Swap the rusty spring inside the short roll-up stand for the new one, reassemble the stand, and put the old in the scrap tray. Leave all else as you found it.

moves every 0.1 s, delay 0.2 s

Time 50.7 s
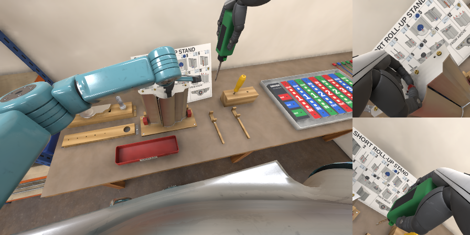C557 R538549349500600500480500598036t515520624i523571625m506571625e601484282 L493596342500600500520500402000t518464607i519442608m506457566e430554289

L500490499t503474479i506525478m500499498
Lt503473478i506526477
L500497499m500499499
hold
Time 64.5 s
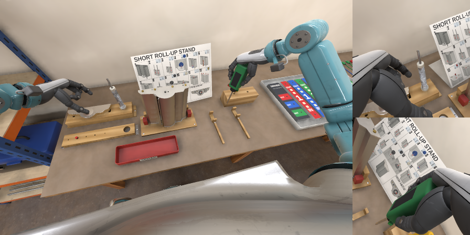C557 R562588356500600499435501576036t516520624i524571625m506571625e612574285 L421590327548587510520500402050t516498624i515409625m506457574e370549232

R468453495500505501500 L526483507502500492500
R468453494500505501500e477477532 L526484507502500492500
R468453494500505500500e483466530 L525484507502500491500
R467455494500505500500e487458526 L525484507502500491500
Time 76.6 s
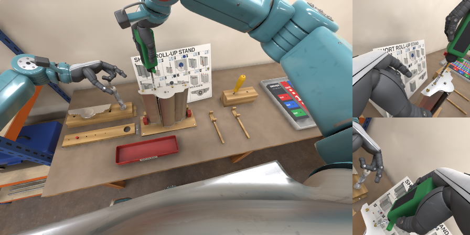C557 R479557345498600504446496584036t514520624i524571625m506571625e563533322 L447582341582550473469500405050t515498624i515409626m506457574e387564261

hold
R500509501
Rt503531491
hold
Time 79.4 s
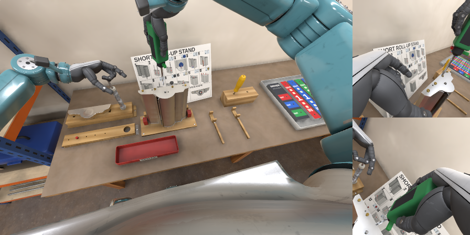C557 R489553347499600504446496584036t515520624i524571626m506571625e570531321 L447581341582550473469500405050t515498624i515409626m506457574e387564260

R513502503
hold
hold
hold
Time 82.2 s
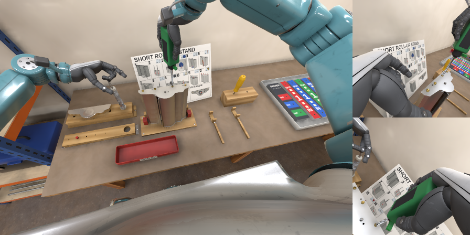C557 R497557349499600505445495583036t515520624i524571626m506571625e580535320 L447581341582550473469500405050t515498624i515409626m506457574e387564260

hold
hold
hold
hold
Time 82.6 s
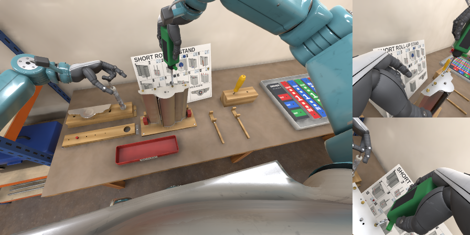C557 R497557349499600505445495583036t515520624i524571626m506571625e580535320 L447581341582550473469500405050t515498624i515409626m506457574e387564260

hold
hold
hold
hold
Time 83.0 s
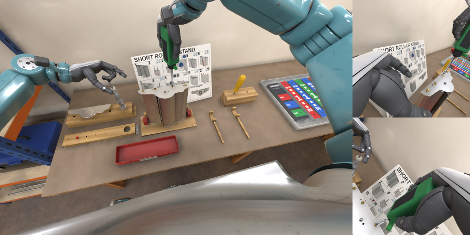C557 R497557349499600505445495583036t515520624i524571626m506571625e580535320 L447581341582550473469500405050t515498624i515409626m506457574e387564261

hold
hold
hold
hold
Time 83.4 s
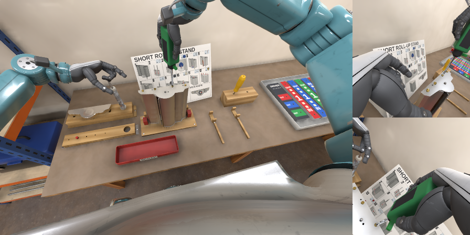C557 R497557349498600505445495583036t515520624i524571626m506571625e580535320 L447581341582550473469500405050t515498624i515409626m506457574e387564261

hold
R501505501
R500501501
R500497500
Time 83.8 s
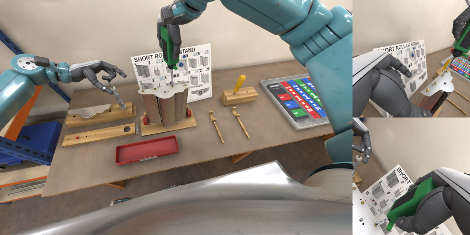C557 R497557349499600505445495583036t515520624i524571626m506571625e580535320 L447581341582550473469500405050t515498624i515409626m506457574e387564261

R500494500
R501492500
R503493500
R510494502
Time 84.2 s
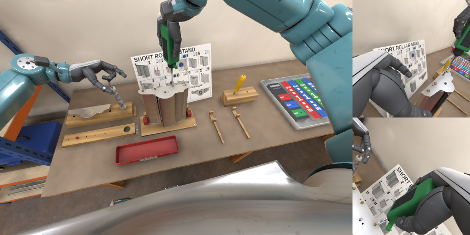C557 R497555349499600504445496583036t515520624i524571626m506571625e579534319 L447581341582550473469500405050t515498624i515409626m506457574e387564260

R517495504499501500500
R524498505
R526501505
R522502504
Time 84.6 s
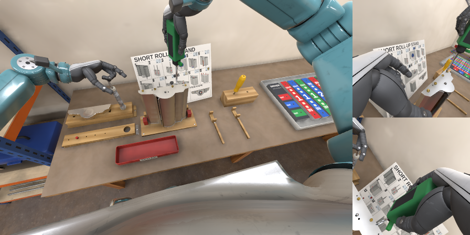C557 R502553350499600503446497584036t515520624i524571626m506571625e582533318 L447581341582550473469500405050t515498624i515409626m506457574e387564260

R514502503
R506501501
R502500500
hold
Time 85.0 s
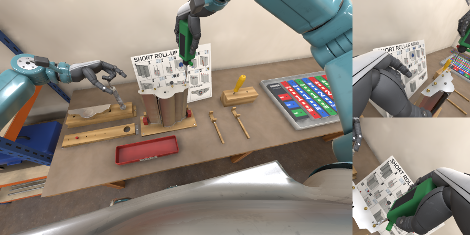C557 R510554352499600503446497584036t515520624i524571626m506571625e590535316 L447581341582550473469500405050t515498624i515409626m506457574e387564260

hold
R499501500
R498503500
R499504500
R500505500
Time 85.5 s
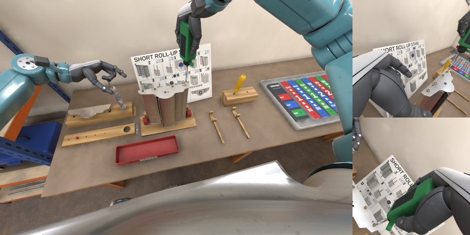C557 R510555352499600503446497584036t515520624i524571626m506571625e590535315 L447582341582550473469500405050t515498624i515409626m506457574e387564260

R500506500
R500507500
R500508500t501531490i498484495
R500509500e503500499
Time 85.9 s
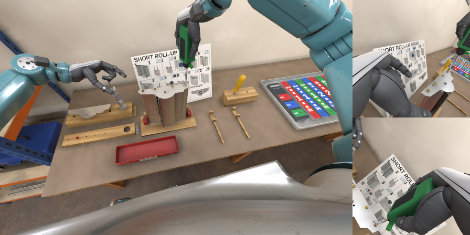C557 R510557352499600503446497584036t515520624i524571626m506571625e590536315 L447581341582550473469500405050t515498624i515409626m506457574e387564260

R501510500499500500500
hold
hold
hold
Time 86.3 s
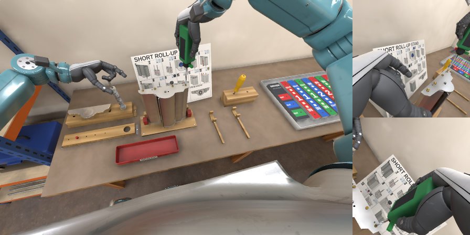C557 R510557352498600503446496584036t514520624i523570625m506571625e591535315 L447581341582550473469500405050t515498624i515409626m506457574e387564260

Li500499500
Lt500503500i502496500m499499509
Lt500508500i505491500m498489531
Lt500512499i507488499m499460547
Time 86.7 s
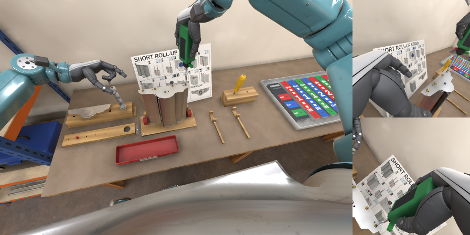C557 R510557352498600504446496584036t514520624i523570625m506571625e591535315 L447581341582550473469500405051t515498624i516408626m506457575e387564261

Lt500511498i506490498m501447539
Li504495499m502455518
Rt504532491 Lm502471503
hold
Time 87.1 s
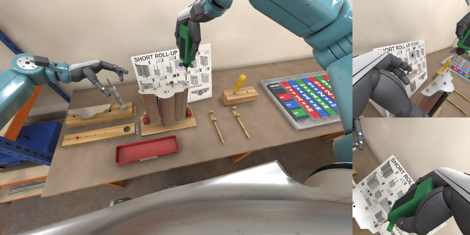C557 R510557352498600504446496584036t514520624i523570625m506571625e591535315 L447581341582550473469500405091t515511623i523395624m505414625e387564261

hold
Lt500489502i500504501m500506499
Li500510501m500511500
Lt500490502i500506501m500510500
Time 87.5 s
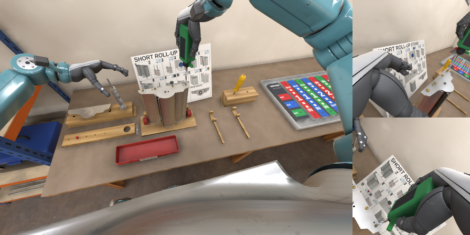C557 R510557352498600504446496584036t514520624i523570625m506571625e591535316 L447581341582550473469500405096t515512623i524394624m507394626e387564261

Lt500496500i500505500
Lt500499500i499500500m500500499
Lt500494501i500503501m500502500
Lt500499500i500503500m500501500
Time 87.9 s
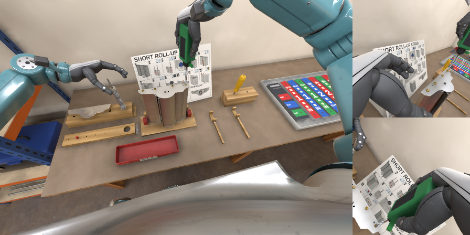C557 R510556352498600504446496584036t514520624i523570625m506571625e591535316 L447581341582550473469500405081t515501625i524403626m506406625e387564261

Lt500495500i500502500m500503500
Lt501489500i500504500m500506500
Lt500503499i500500499m500499500
hold
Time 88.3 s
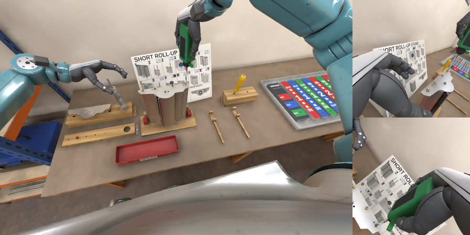C557 R510556352498600504446496584036t514520624i523570625m506571625e591535316 L447581341582550473469500405075t515496625i524406626m506407625e387564261

R500511501
R501510501 Lt500503500i500499500m500499500
hold
hold
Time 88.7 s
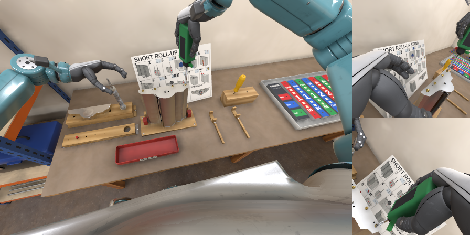C557 R510556352498600504446496584036t514520624i523570625m506571625e591535316 L447581341582550473469500405079t515500624i524406625m506406625e387564261

R500509500
hold
hold
hold
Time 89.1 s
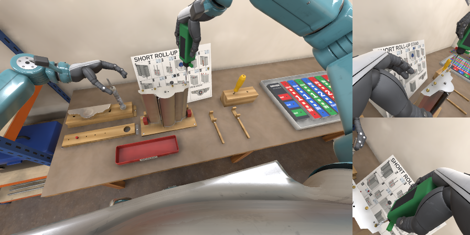C557 R510556352498600503446496584036t514520624i523570625m506571625e591535316 L447581341582550473469500405079t515500624i524406625m506406625e387564260

hold
hold
hold
L500501502
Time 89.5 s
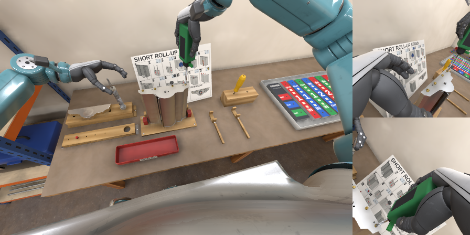C557 R510556352498600504446496584036t514520624i523570625m506571625e591535316 L447581341582550473469500405079t515500624i524406625m506406625e387564260

hold
L500501501
hold
hold
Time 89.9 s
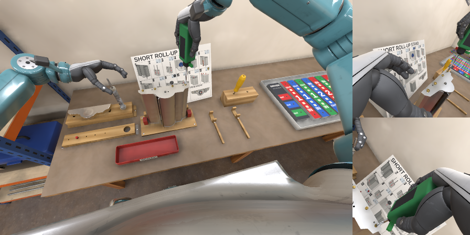C557 R510556352498600504446496584036t514520624i523570625m506571625e591535316 L447581341582550473469500405079t515500624i524406625m506406625e388564261

hold
hold
hold
hold
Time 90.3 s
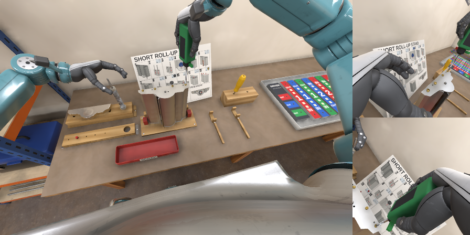C557 R510556352498600503446496584036t514520624i523570625m506571625e591535316 L447581341582550473469500405079t515500624i524406625m506406625e387564261

hold
R501505500
R501501500
R500497501
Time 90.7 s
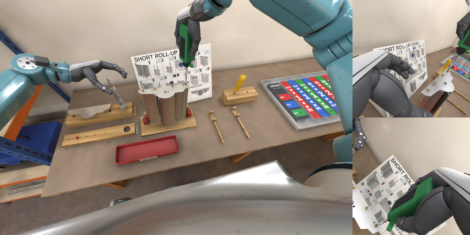C557 R510556352498600503446496584036t514520624i523570625m506571625e591535316 L447581341582550473469500405079t515500624i524406625m506406625e388564261

R500494500 L501500500500499501500
R500492499 L504499499500498504500
R502492499 L508498499500497507500
R508492499 L513498499501495511500
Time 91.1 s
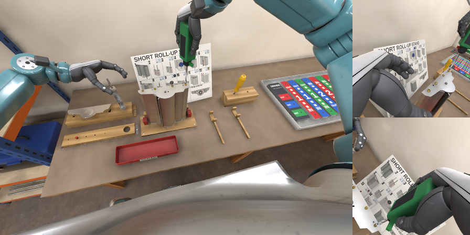C557 R510555352499600503446497584036t515520624i523570625m506571625e591534315 L447581341582551474470499405079t515500624i524406625m506406625e387564260

R515492499 L518498499501493515500
R523493497499501500500 L520496498501493516500
R529494497 L520496498502493516500
R531495497 L520497498502492516500
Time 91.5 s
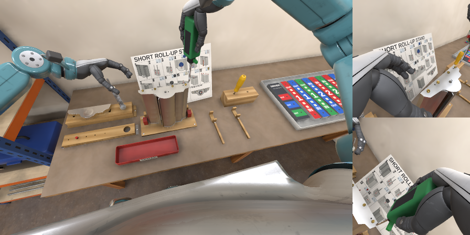C557 R515552351499600502446497584036t515520624i523570625m506571625e593533314 L453581340573566480478495403079t515500624i524406625m506406625e385559260

R531495497499501499500 L520498499501492517500e504477513
R531495496 L520498499501493517500
R530495496 L520497499501493516500
R525496497499500500500 L520497498501492516500
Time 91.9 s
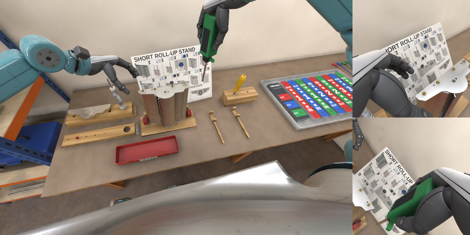C557 R528550350499600501447499585036t515520624i523570625m506571625e603533309 L461581340556582489490494401079t515500624i524406625m506406625e385550264

R517497498 L520497499501492516500
R509498499 L520498499501492516500
L521499499501492517500
L521499499502493517500
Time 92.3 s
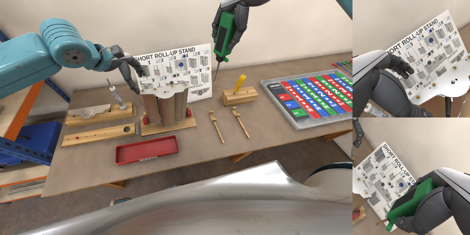C557 R537549349499600500447499585036t515520624i523570625m506571625e610534303 L469580340536593496503494400079t515500624i524406625m506406625e392543273

L521499500501493516500
L521501500501493515500e537484521
L523503501501494513500
L525509502501496509500
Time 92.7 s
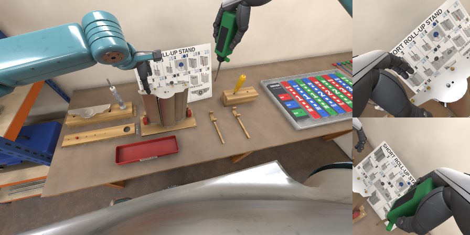C557 R538549349499600500447499585036t515520624i523570625m506571625e611534302 L477580340512599500515498401079t515500624i524406625m506406625e406537283

L527514503500498506500
L523518503500499503500
L518519503
L510519502
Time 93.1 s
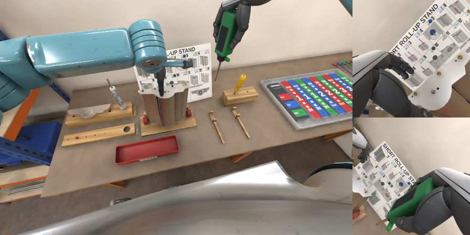C557 R538549349500600500447499585036t515520624i523570625m506571625e611533302 L487584341499600501520502402079t515500624i524406625m506406625e422535290

L504517501
L501514500
L500510500
R500499500
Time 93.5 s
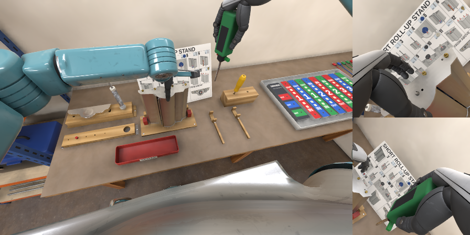C557 R538549349499600500447499585036t515520624i523570625m506571625e611533302 L491592342499600502521502402079t515500624i524406625m506406625e427539291

hold
L500500500
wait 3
Rt502532490 L500499499
hold
hold
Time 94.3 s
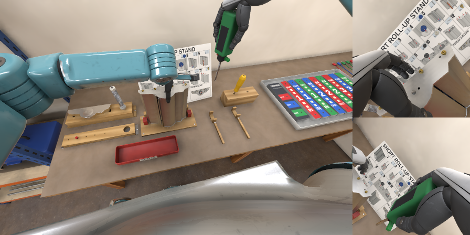C557 R538549349499600500447499585036t515520624i523570625m506571625e611533302 L491594342499600502520502402079t515500624i524406625m506406625e427541291

hold
L499501499t500498500i500502500m500501500
Lt500494500i500504500m500503500
L500501500t500495500i500505500m500505500
Lt500495500i500506500m500505500
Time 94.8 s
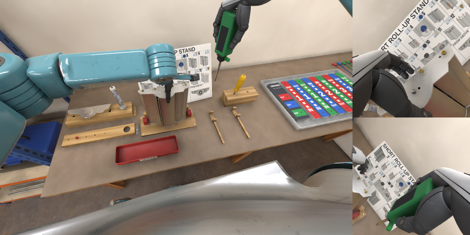C557 R538549349499600500447499585036t514520624i523570625m506571625e610533302 L491593342499600502520502402079t515500624i524406625m506406625e427541291

Lt500495500i500506500m500505500
Lt500499500i500501500m500501500
Lt500495500i500502500m500503500
Lt500490500i500505500m500504500
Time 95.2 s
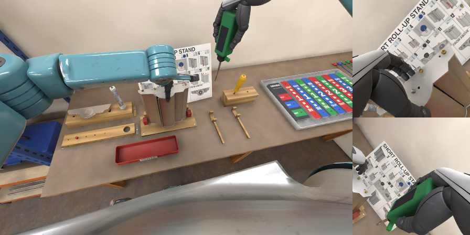C557 R538549349499600500447499585036t514520624i523570625m506571625e611534302 L491594342499600502520502402066t515494624i524413625m506412625e427541291

Lt501486499i500507500m500506499
hold
L500499500t500486499i499508500m500507499
L500498500t500488499
L500497500t500490500i500506500m500506500e500495500
L500496500t500492500m500504500
Lt500493500i500504500
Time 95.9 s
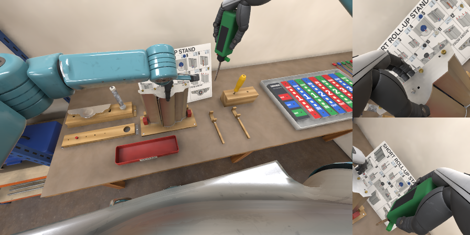C557 R538549349499600500447499585036t514520624i523570625m506571625e611534302 L491593342499600502521502402061t515491624i524415625m506415625e427541291

Lm500503500
Lt500491500
Lt500490499i499505500m500504499
Lt500489499m500505499
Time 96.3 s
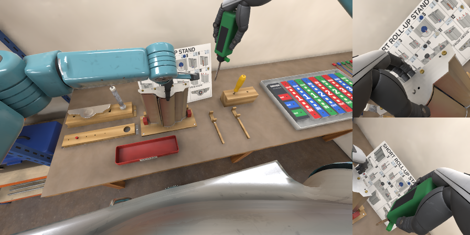C557 R538549349499600500447499585036t514520624i523570625m506571625e611534302 L491593342499600502520502402062t515492624i524415625m507415625e427540291

L499498499i500506500
L499497500t500491500i500505500
L500496500t500493500m500504500
L500496500t500494500i500504500m500503500
L500497500
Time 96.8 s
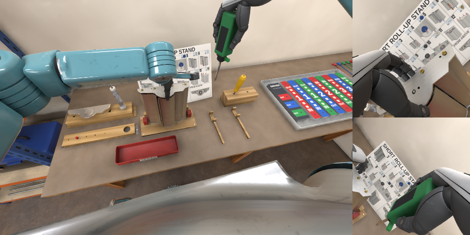C557 R538549349499600500447499585036t514520624i523570625m506571625e611534302 L491592342499600502520502402061t515491624i524415625m507415625e427539291

L500498500t501493500
Lt501492500i499504500
hold
Lt501491500
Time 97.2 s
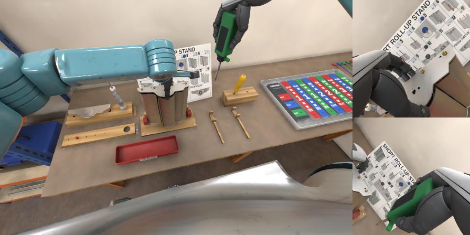C557 R538549349499600500447499585036t514520624i523570625m506571625e611534302 L491591342499600502520502402062t515492624i524415625m507415625e427539291

Lm500504499
Li500505500
L500498499t500491500
L500495499t500490500
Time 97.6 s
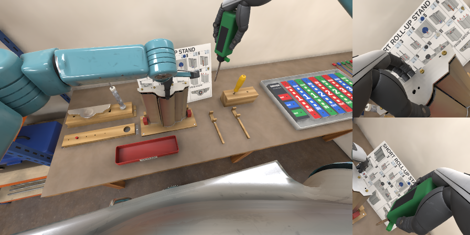C557 R538549349499600500447499585036t514520624i523570625m506571625e611534302 L491591342499600502520502402062t515491624i524415625m507415625e427539291

L500491500
L500487500t500488500i499506500m499505500
L500484500t501487499i499507500m499506499
L500482500t501486499
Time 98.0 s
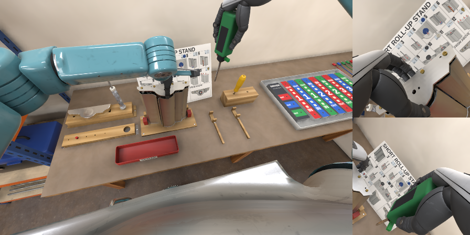C557 R538549349499600500447499585036t514520624i523570625m506571625e611534302 L491589342499600502520502402062t515491625i524415625m507415625e427538291

L500483500m500507499
L499486500m500506499
L500492499t501487499
L500497500
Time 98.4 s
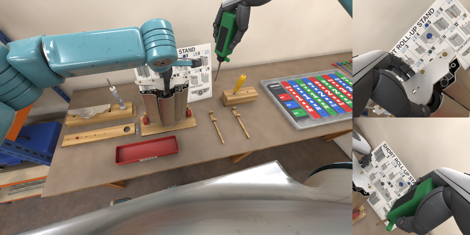C557 R538549349499600500447499585036t514520624i523570625m506571625e611534302 L491582342499600502520502402061t515491625i523415626m506415625e427534291

hold
Lt500488499
Lt500489499m500505499
L495500498i500506500m500505500
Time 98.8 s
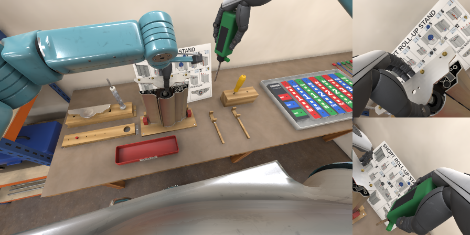C557 R538549349499600500447499585036t514520624i523570625m506571625e611534302 L491580342499600502520502402061t515491625i523415626m506415625e427534291

L488500497e488497497
L479499495t500490500i500505500m500504500e478496494
L472499493500500499500t500491500
L464500490t501492500i500504500
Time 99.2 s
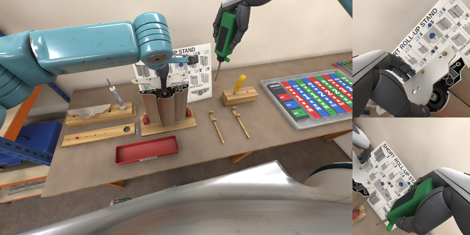C557 R538549349499600500447499585036t514520624i523570625m506571625e611534302 L487580341499600502520502402061t515491624i524415626m506415625e424533291

L457500489500499499500t501490500i500505500
L453500488t501488499i499506499m500505499
L451500488500500499500t501487499m500506499e457499474
L452500488i499506500e457499470
